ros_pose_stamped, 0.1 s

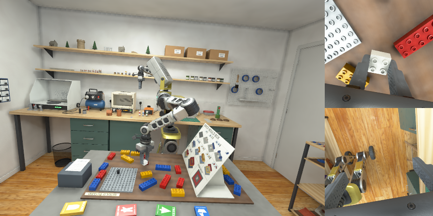R 297 -358 1283, 0 0 -100, 0 -100 0, 110. L 172 442 879, 1 0 -100, -69 -72 0, 30. Base. Camera 135 1286 1379, -6 -98 -18, -100 5 7
right_pose: {position: {x: 0.2970, y: -0.3581, z: 1.2830}, orientation: {x: 1.000, y: 0.000, z: 0.000, w: 0.000}}
right_gripper: {position: 0.1100}
left_pose: {position: {x: 0.1720, y: 0.4421, z: 0.8790}, orientation: {x: -0.928, y: 0.374, z: -0.003, w: 0.001}}
left_gripper: {position: 0.0304}
base: {forward: 0.0000, left: 0.0000, turn_left: 0.000}

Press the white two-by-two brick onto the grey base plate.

right_pose: {position: {x: 0.2973, y: -0.3578, z: 1.2830}, orientation: {x: 1.000, y: 0.000, z: 0.000, w: 0.000}}
left_pose: {position: {x: 0.1929, y: 0.4617, z: 0.8920}, orientation: {x: -0.953, y: 0.304, z: -0.003, w: 0.001}}
left_gripper: {position: 0.0013}
base: {forward: -0.0001, left: 0.0000, turn_left: 0.000}
